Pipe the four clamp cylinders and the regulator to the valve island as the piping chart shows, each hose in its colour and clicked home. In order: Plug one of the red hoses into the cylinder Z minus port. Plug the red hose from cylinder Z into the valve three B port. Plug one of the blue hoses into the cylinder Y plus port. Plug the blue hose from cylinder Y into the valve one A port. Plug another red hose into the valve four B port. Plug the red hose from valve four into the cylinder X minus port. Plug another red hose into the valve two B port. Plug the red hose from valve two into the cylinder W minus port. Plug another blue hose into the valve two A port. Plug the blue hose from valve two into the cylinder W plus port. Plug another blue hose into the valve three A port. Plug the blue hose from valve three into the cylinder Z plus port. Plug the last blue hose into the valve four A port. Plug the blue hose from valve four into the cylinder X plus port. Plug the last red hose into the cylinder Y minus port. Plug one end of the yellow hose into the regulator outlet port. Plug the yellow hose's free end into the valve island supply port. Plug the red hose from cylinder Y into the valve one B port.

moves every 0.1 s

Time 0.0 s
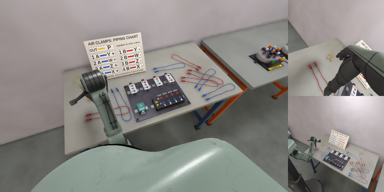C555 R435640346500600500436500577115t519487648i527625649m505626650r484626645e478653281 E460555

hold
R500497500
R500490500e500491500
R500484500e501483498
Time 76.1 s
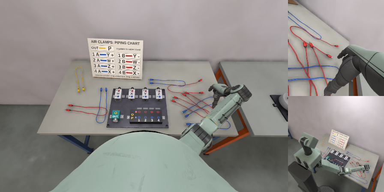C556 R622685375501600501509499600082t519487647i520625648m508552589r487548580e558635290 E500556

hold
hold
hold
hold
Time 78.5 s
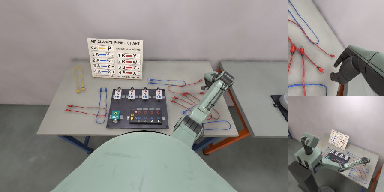C556 R618679394530595504494497600010t519533648i521572649m508552588r487549579e550634297 E500556

R500500500500500499500i500503501r500500501
R499502500500500497500t500502501i499505501m500500501r500500501
R496505500500500494500t500504499i500495499m500500499r500500499
R494510500501500488500t500501500i500501500m500500501r500500499
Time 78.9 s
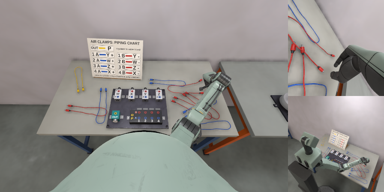C556 R617680394537593505494497600007t520536648i521573650m508552589r487548579e548635297 E500556

R492515500501501483500i500502500r500499500
R490519500501501479500m500500501r500500501
R490521500501501475500
R490522500501501475500
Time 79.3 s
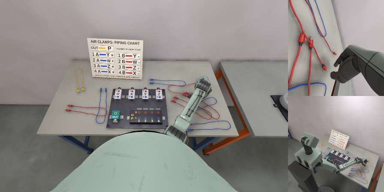C556 R615688394565575505495498600010t519535649i521577650m508552590r487548580e536645291 E500556

R491521500501500477500
R492521500501500481500
R494520500501500484500
R497517500501500488500
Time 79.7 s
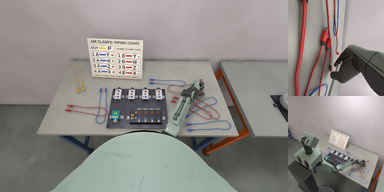C556 R613696394583555506495498600010t519535649i521577650m508552590r487548580e528650287 E500556

R497514500500500493500
R498509501500500496500
R499506500500499497500
hold
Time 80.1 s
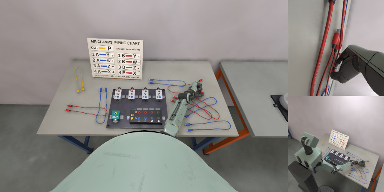C556 R612699394587550506494498600010t519535649i521577650m508552590r487548580e527650287 E500556

R500502499500500500500
R500502500
Rt501500500
Rt501502500
Rt501506500i500496500
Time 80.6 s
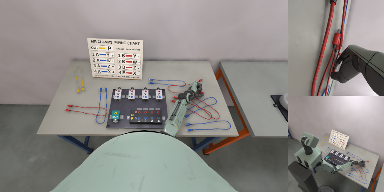C556 R612699394587550506494497600010t519536649i521577650m508552590r487548580e527650287 E500556

Rt501505500
Rt501505500
Rt501505500i501494500
hold
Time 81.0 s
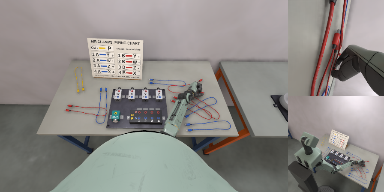C556 R612699394587550507494497600002t519542649i521574651m508552590r487548580e527650287 E500556

Rt501505500i501494500
Rt501500500i501494500
Rt501507498i502491497m500500499r500500499
Rt502514495i503484494m500500496r500500496
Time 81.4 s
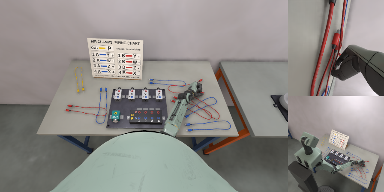C556 R612699395587549507494497600000t519543649i521571651m508552589r487548580e527650287 E500556

Rt502521492i504478491
Ri504479492m500500496r500500496
Rm500500496r500500497
R501499499m500500496r500500497
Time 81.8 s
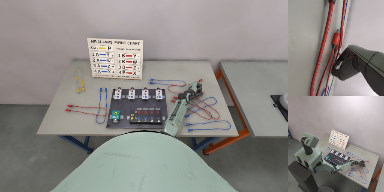C556 R612698395587549507494497600000t520545648i522571651m508552584r487548575e527650287 E500556

R500494499m500500496r500500497
R500486499t502516494i502481493m500500496r500501497
R500480500t501510497i500487496m500500496r500501497
R500482500t501508498i500490497m500500496r500501497
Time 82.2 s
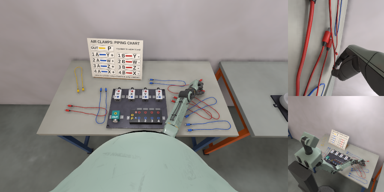C556 R612692394586550506494498600000t519544648i521571650m508552579r487549571e526651285 E500556

R500487500r500501497
Rm500501498
R500499500m500501498r500501498
hold
R500499500
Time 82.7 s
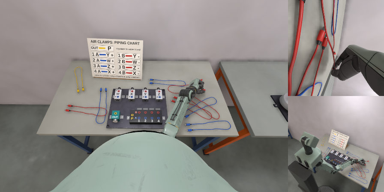C556 R612690394586550506494498600000t519543649i521571651m508554576r487551568e526651285 E500556

hold
hold
R499495499500501502500
R497489498500502504500t502512496i502488496r500501500
R495481496500502506500t502513496i502487496
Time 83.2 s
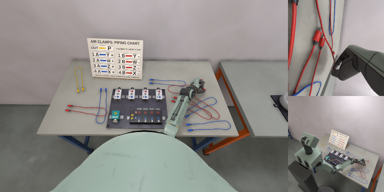C556 R612687394585552505496498600000t519543649i521571650m508554576r487551567e526651285 E500556

R493473495499502509500
R490464493499504512500t502515495i503484495
R487459491499505515500t502518493i503481493
R483460488499505517500t503521492i504479492
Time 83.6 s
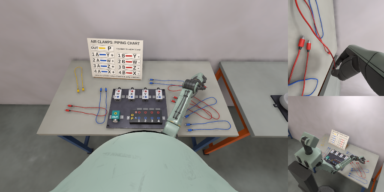C556 R607673390575567501501498600000t520544648i522571651m508553576r487552568e526650286 E500556

R480463485499506518500t503523491i504476490
R476470482500506519500t503526490i505474489m500501500
R471477478500506519500t503527489i504473488
R467484475500507520500
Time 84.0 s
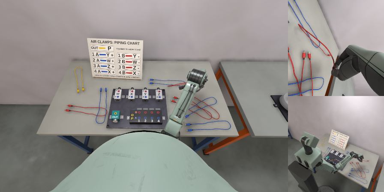C556 R595661382554584496509499600000t520544648i522570650m508554575r487552568e528650287 E500556

R465489473501507521500
R464492472501507521500
R464494471501508521500t510524490i498473487
R464497471502508522500
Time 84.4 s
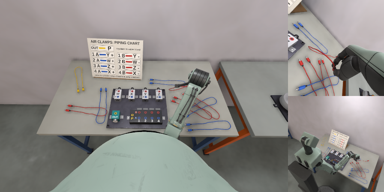C556 R577657370525597495519500598000t513548646i528569650m508554576r487552568e526652283 E500556

R464500471503507523500t514522491
R464502470504507523500t515525490i503474488
R464503470504508523500i505475490
R464506470505508523500
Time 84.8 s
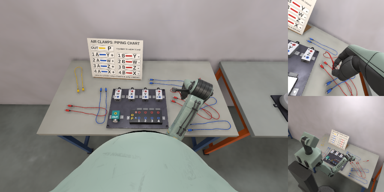C556 R560658357492600501530501596000t519545648i526569650m508554576r487552568e523656272 E500556

R464509471506508522500i501473488
R466512474505507521500i505474489
R469515477505506518500t499520491i504479490
R474518484504505514500t496494503i499505502m500498514r500497512
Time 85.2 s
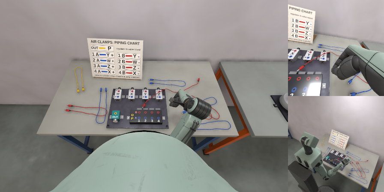C556 R545662347466593511538503592000t523551646i522563648m508554576r487552568e513661256 E500556

R485512493502503508500t497497503i500501502
Rt498499502
Rt499503500i500496500
Rt500509497i501491497m500500499r500500499
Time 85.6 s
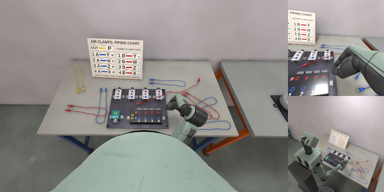C556 R539665344457589515541504591000t520548649i522565651m508552589r487549579e509662251 E500556

Rt501516494i502485494m500500497r500500497
Rt501511496i502493497
R499500500t500490502i499515503m500500499r500500499
Rt498463504i497540503m500500502r500500501
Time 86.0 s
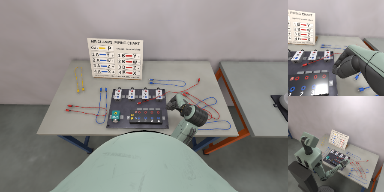C556 R539665344457589515541504591000t520550648i522564650m508552587r487549577e509662251 E500556

Rt497446502i498546502m500500503r500500502
Rt501449498i499545496r500500503
Rt502468495i500525495
Ri500514496
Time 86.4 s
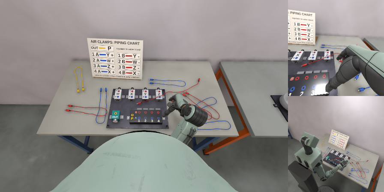C556 R539665344457589515541504591074t519493649i520620650m508552589r487549580e509662251 E500556

hold
hold
R505500502500498499500t500505501i500493501
R512499505499496497500t500509501i500489502
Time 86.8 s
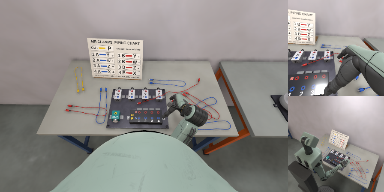C556 R540665344458589515540504592080t520488648i520623649m508552589r487549580e510662252 E500556

R520498510499493495500t499511501i499487501
R528498515498489493500t499511500i499489500
R537498519498486491500t500511500i500489500
R544496522498485490500t500511500i500490497
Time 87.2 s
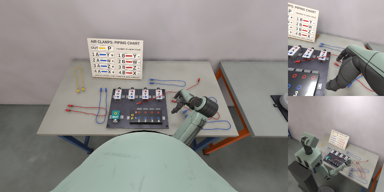C556 R550665349464593507528503596060t519501649i519608650m508552589r487549580e521659263 E500556

R549493524499485490500t500510497i500489491
R550492525500486490500t500510490i501490486
R551492524500487490500t501511485i502491484
R551493523500488491500t502509483i502491489
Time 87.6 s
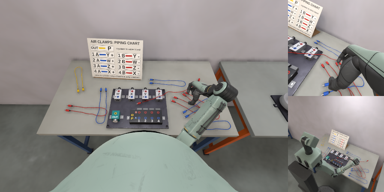C556 R575662361479598498503502600036t520517640i521592636m508552589r487549580e539649279 E500556

R550495523501489492500t502506489i502491495
R549498523502490492500t501506494i501490499
R546500522503490491500t501508498i501495500
R542502520503490492500t501510499i501495500
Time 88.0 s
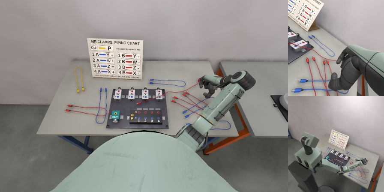C556 R598661371490599497485501599022t522526629i523581631m508552589r487549580e554636290 E500556

R537503517502491493500t500508500
R533503515502492493500t500502500
R529502513503493493500t500501500
R526502511503493494500t500501500
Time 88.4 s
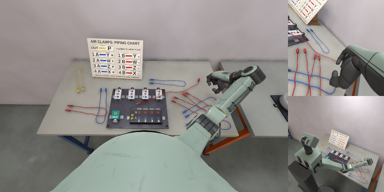C556 R613662378500600499472501596014t522532629i524578631m508552589r487549580e564624296 E500556

R523502510502494495500t500500499i500498499
R522502510502495495500t501504498i501494497m500500498r500500498
R519501509502495496500t500501500i500499500m499500500r500499500
R515501507502496497500i500502501m500500501
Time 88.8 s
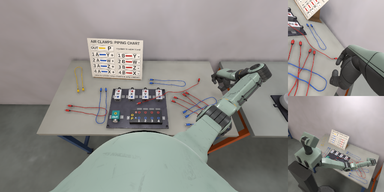C556 R623663382505600502463500593009t523535627i524575629m508552588r487549579e571613300 E500556

R510501505502497497500m500500501r500500501
R506500503
hold
hold
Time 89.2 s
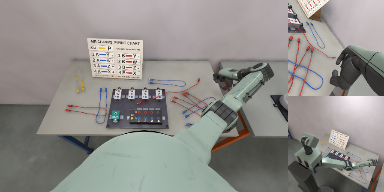C556 R627663384508600503461500592012t522534629i524578631m508552589r487548580e573608301 E500556

hold
hold
hold
B503500500
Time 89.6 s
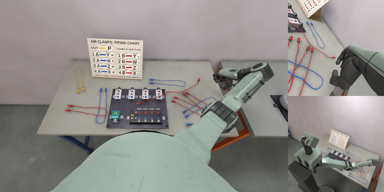C556 R627663384508600504461500592012t522534629i524578631m508552589r487548580e573609301 E500556

B512500500
B523500500
B534500500
B544500500
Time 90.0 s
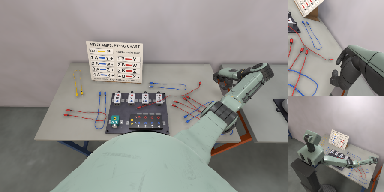C556 R627663384508600504461499592012t522534629i524578631m508552589r487548580e573609299 E500556

B551500500
B553500500
B553500500
B551500500
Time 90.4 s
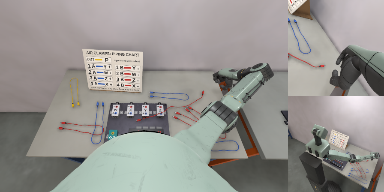C556 R627663384508600504461500592012t522534629i524578631m508552589r487548580e573609298 E500556

B545500500
B537500500
B526500500
B514500500
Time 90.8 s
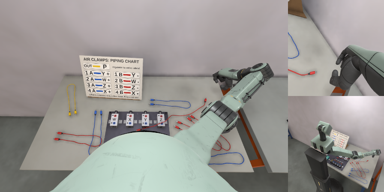C556 R627663384508600503461500592012t522534629i524578631m508552589r487548580e573608299 E500556

hold
hold
hold
hold
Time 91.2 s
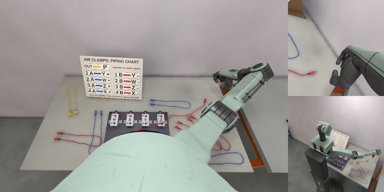C556 R627663384508600504461500592012t522534629i524578631m508552589r487548580e573609302 E500556

hold
hold
hold
hold
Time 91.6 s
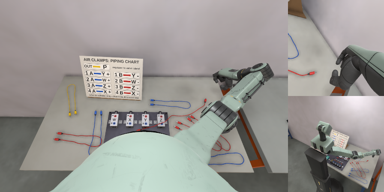C556 R627663384508600504461500592012t522534629i524578631m508552589r487548580e573609302 E500556

hold
hold
R500503500
R500509500e500509500
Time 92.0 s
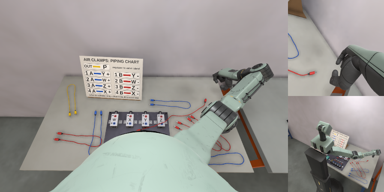C556 R627664384508600504461500592012t522534629i524578631m508552589r487548580e573608301 E500556

R500516500e500518500
R500520500e500522500
R500518501e500520500
R500513500e500514500
